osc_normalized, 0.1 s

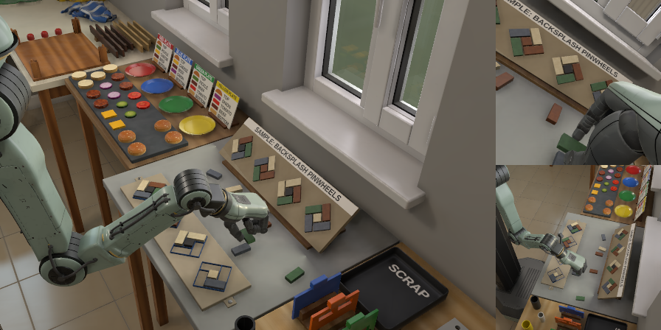R 536 -132 57, 11 3 -99, 99 -8 11, 7, tips 20 37 148, 21 74 150, 8 53 82, -13 50 73. Base. Camera 51 -879 930, 44 67 -60, 84 -53 1

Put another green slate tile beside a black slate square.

[-0.124, 0.055, 0.004, -0.004, -0.038, 0.180, 1.00, 0.000, 0.000, 0.000, 0.000, 0.000, 0.000, 0.000, 0.000, 0.000, 0.000, 0.000, 0.000, 0.000, 0.000, 0.000]
